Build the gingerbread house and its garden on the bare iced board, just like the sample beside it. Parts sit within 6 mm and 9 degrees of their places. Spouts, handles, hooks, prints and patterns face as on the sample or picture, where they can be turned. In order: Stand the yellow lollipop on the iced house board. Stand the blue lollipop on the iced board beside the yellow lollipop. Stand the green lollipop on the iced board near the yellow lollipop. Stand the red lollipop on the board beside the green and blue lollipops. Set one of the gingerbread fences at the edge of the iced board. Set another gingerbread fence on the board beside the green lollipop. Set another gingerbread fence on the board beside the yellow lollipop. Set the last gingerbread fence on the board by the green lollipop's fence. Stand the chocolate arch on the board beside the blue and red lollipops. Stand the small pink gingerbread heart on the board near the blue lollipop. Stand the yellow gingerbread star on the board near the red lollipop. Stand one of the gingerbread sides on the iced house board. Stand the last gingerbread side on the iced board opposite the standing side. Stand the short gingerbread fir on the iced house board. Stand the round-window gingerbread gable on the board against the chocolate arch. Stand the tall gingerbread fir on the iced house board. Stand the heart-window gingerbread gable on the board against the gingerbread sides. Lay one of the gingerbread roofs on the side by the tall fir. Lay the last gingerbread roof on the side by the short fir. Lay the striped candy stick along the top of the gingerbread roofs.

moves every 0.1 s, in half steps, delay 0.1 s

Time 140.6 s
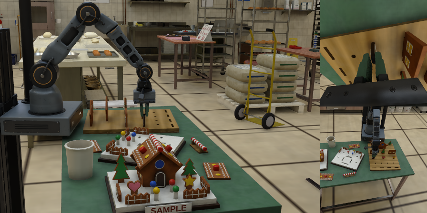C514 R482619692500600499400500490011e424507685

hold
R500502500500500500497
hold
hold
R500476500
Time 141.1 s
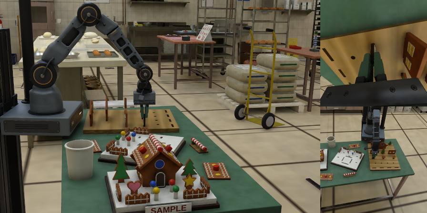C514 R482620692500600499400500490007e425508685

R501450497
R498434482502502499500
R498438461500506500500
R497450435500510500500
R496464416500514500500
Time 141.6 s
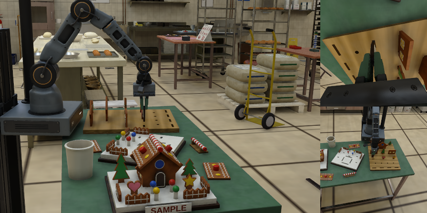C514 R481609688500600500400500492008e418503683

R496476401500518500500
R496484394500518500500
R494488391500518500500
R494490391498518501500
R495492392498518501500
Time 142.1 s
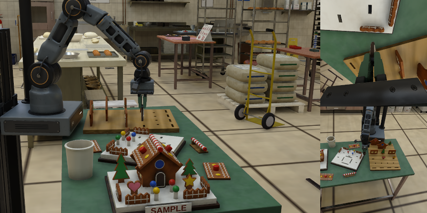C514 R480602663500600501400500507007e414500674

R496496394498518501500
R498502396500518500500
R496510401500516500500
R497528413497514499500
R497542427497512499500
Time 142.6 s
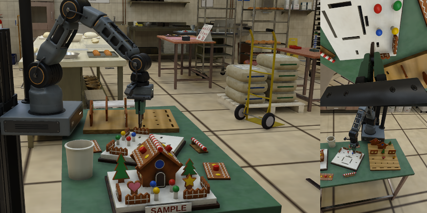C514 R479602635500600501403500523007e416503663

R499552452
R499552474500504500500
R499532491
R499512498
hold
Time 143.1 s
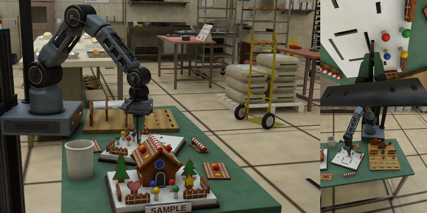C514 R479613624500600500404500529007e421509655

R501500502
hold
hold
R500500500
R502504499
R502508499
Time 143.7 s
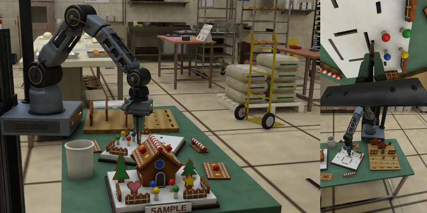C514 R479614624500600500404500529007e421509656

R502510499
R500514500
R500518500
R500520500
R500518500
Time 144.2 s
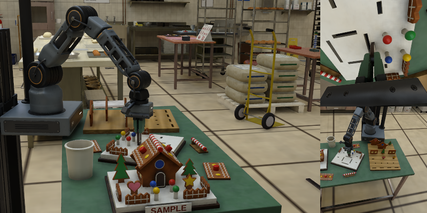C514 R479617624500600500404500529007e423511655

hold
hold
R500502500500500500512
hold
hold
hold
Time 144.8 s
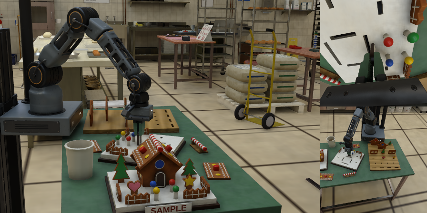C514 R479619624500600500404500529007e424512654

hold
hold
hold
hold
hold
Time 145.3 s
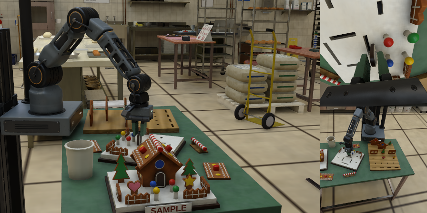C514 R479619624500600500404500529019e424512654

hold
R498476504
R500454514500498500500
R501458548500494500500
R500482582500490500500
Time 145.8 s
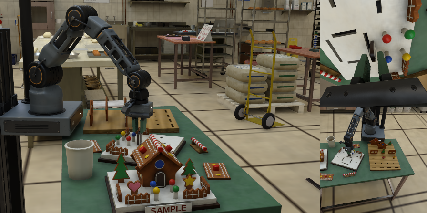C514 R479615625500600500404500529019e422510656

R500498604500488500500
R500502608500488500500
R501502610500488500500
R501502610500488500500
R500504611503488501500
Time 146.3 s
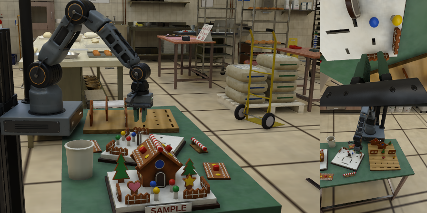C514 R479612650500600499402500519019e419504668

R500504611503488501500
R500504611500488500500
R500504611500486500500
R500504611502486499500
R500504608503488501500
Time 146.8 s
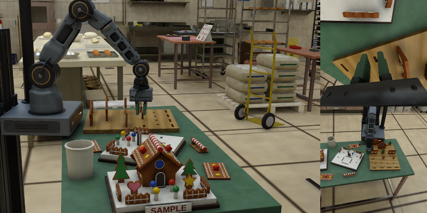C514 R479613679500600499400500508019e419503680

R501502610501488502500
R501502610500488500500
R500504611502488499500
R501506605502488499500
R501516584501490502500
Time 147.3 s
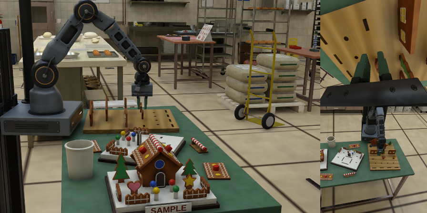C514 R479614708500600499400500496019e420505692

R501522559501492502500
R501516531
R499506510
hold
hold
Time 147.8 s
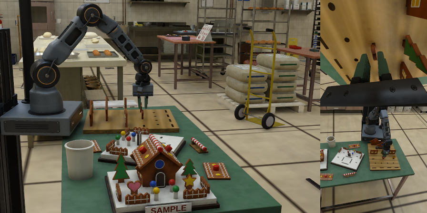C514 R479618722499600499400499491019e423508699

R502512499502500499495
R502524499
R499538498
R500542500
R500534500500500500495
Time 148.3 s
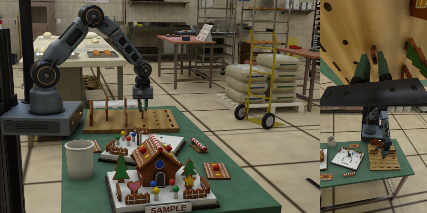C514 R479622721500600500400500491016e425510699

R502520499
R499508498500500500497
hold
R500500500500500500497
hold
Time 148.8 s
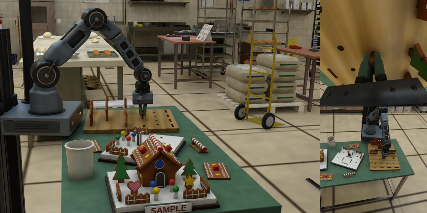C514 R479627721500600500400500491008e427513700

hold
R500472500
R499444496
R501432476499504498500
R500440450500508500500
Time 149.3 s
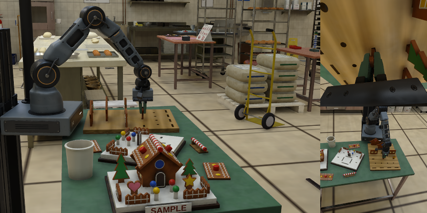C514 R479622721500600500400500491007e424510699

R500456421500512500500
R500474399500514500500
R499488387498516501500
R499496383498518501500
R500498382500518500500
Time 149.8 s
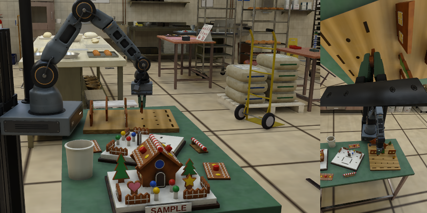C514 R479612700500600500400500501007e418503688

R499498380500518500500
R499496380498518501500
R499498380498516501500
R500498382499516498500
R500500385499516498500
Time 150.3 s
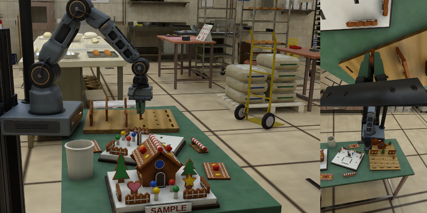C514 R478611669500600501402500517007e417502676

R499510395498516501500
R500526411498514501500
R502544448
R502552482
R500538500
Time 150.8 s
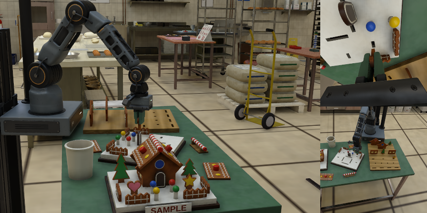C514 R478615645500600501404500529007e421506665

hold
hold
hold
R503502501
R501504502
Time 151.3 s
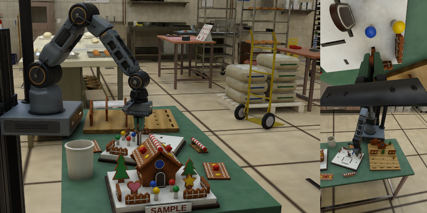C514 R478620645500600500404500529007e423508664

R500508500
R500510500
R500514500
R500518500
R500520500
